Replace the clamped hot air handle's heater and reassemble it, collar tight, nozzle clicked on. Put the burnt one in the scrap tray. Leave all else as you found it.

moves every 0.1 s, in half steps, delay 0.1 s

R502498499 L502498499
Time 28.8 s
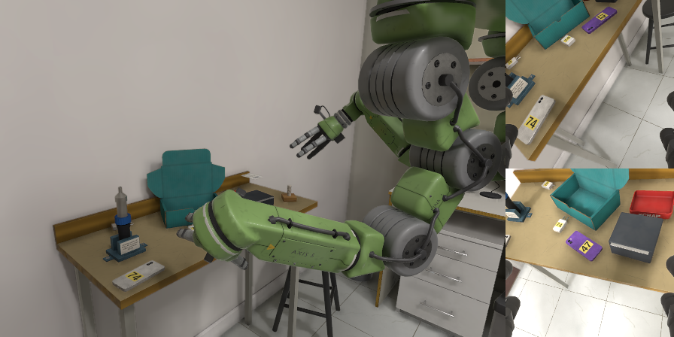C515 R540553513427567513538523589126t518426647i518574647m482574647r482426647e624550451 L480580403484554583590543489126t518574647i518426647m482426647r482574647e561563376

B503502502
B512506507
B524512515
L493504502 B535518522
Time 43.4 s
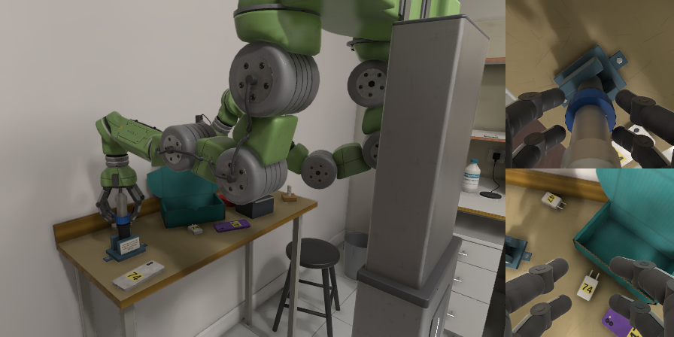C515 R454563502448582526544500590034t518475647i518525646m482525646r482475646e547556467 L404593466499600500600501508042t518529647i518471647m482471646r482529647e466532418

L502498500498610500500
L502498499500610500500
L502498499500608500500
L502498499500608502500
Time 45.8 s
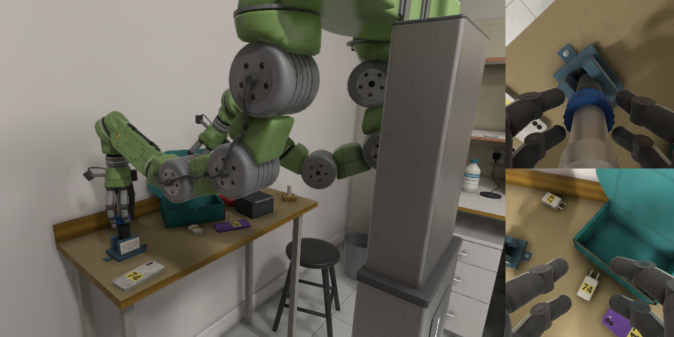C515 R454563502448582526544500590034t518475647i518525646m482525646r482475646e547556467 L405593466500600500490500600042t518529647i518471647m482471646r482529647e463550420

Le490528508
L502498499500502500500
L502498499
hold
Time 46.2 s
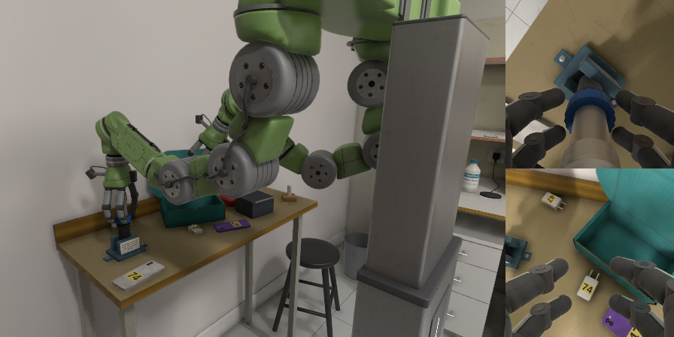C515 R454563502448582526544500590034t518475647i518525646m482525646r482475646e547556467 L405593466500600500503500600042t518529647i518471647m482471646r482529647e463551420

Lt500497500i500503500m500503500r500497500
L502498500500498500500t500495500i500505500m500505500r500495500
Lt500495500i500505500r500495500
L504498499500496500500t500495500i500505500m500505500r500495500
L504500499t500495500i500505500m500505500r500495500
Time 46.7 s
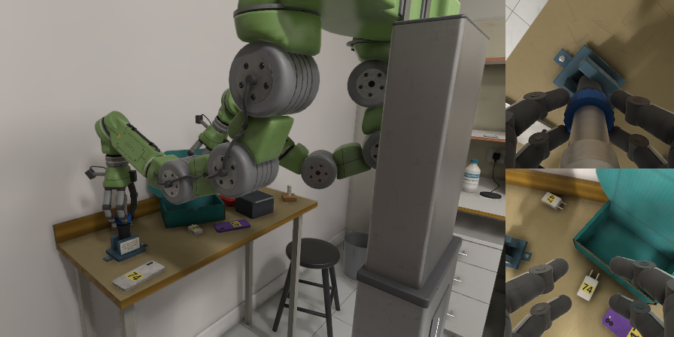C515 R454563502448582526544500590034t518475647i518525646m482525646r482475646e547556467 L404593466500600500502500600033t518524646i518476647m482475646r482524646e463551420

L502500499500498500500t500495500i500505500m500505500r500495500
L502498499500494500500t500501500i500505500m500505500r500495500
L502498499500474500500t500494498i500509497m500509497r500492497
L502500500500448500500t500479491i500528487m500528487r500473487
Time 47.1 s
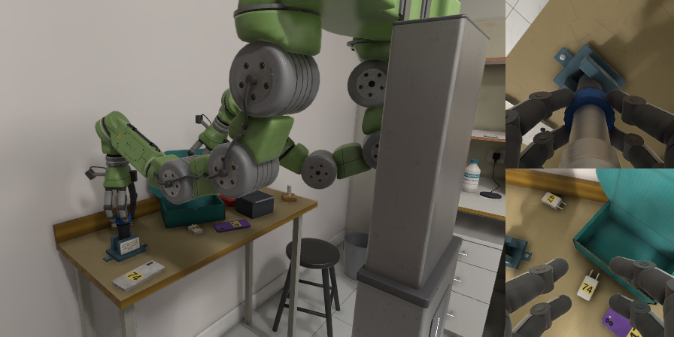C515 R454563502448582526544500590034t518475647i518525646m482525646r482475646e547556467 L405593466500600500493500600026t518522647i518480647m482479647r482520647e463551420

L502498500500422500500t500467483i500541475m500541475r500459475
L502496499500402500500t500475488i500535481m500534482r500466481e500492498
L502496499500392500500t499476488i500537480m500535482r500465481
L502496499500390500500t499473486i500540476m500538478r500461477
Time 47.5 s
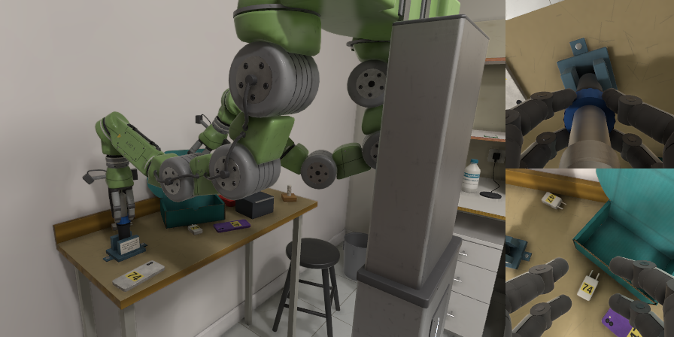C515 R454563503448582526544500590034t518475647i518525646m482525646r482475646e547556467 L405593466500600500433500574020t520517645i518481646m482482645r482518645e464549419

L502496499500390500500t499470483i500544471m500542473r500457472
L502496499500390500500t498468482i500545470m500543471r500455470
L502494499500392500500
L502494499500390502500t498469482
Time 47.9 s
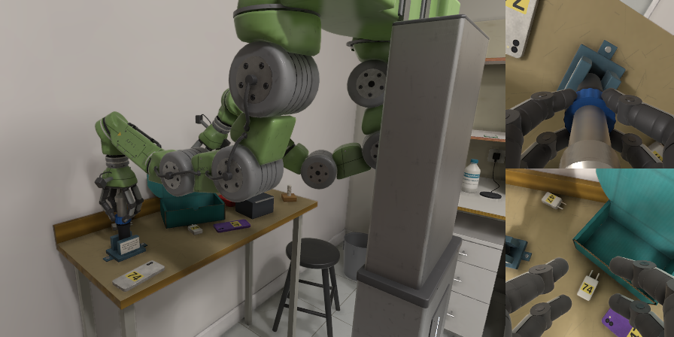C515 R454563502448582526544500590034t518475647i518525646m482525646r482475646e547556467 L405593466500600500401500514019t520517645i518482645m482482645r482517645e464546419

L502494499500390502500
L502494499500390500500e500488500
L502494499502390500500
L504494499500390500500
